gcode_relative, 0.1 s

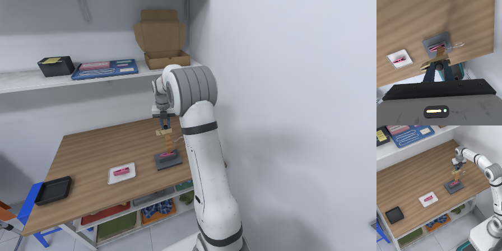R 630 -12 278, 0 0 -100, -28 -96 0, 21. Base. Camera 4 117 768, 73 -30 -61, -38 -92 0

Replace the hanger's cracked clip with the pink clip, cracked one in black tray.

G91 G1 X0.0 Y0.0 Z0.0 A0.0 B0.0 C0.2 S0.0
